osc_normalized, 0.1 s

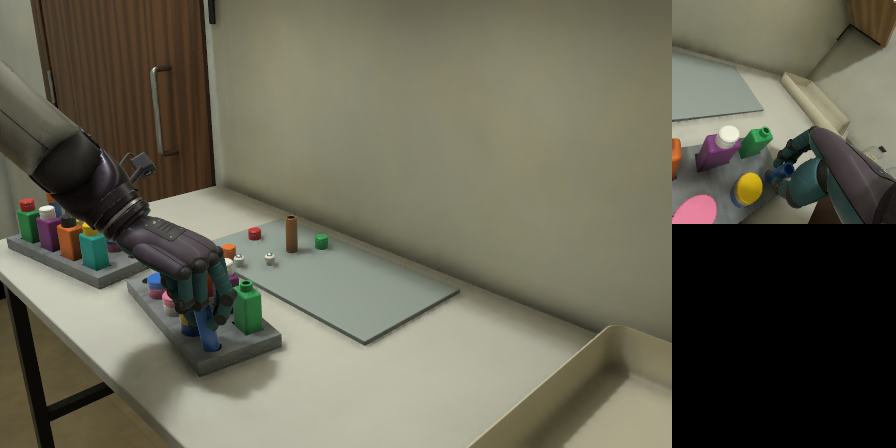R 405 -39 61, 9 -14 -99, 45 -88 16, 12, tips 15 32 124, 24 57 126, 7 60 125, -10 43 56, -22 42 51. Base. Camera 32 -572 430, 70 61 -37, 66 -75 1

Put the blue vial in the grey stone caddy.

[0.004, -0.009, -0.020, 0.053, 0.031, 0.001, 1.00, 0.000, 0.000, 0.000, 0.000, 0.000, 0.000, 0.000, 0.000, 0.000, 0.000, 0.000, 0.000, 0.000, 0.000, 0.000, 0.000, 0.000, 0.000]
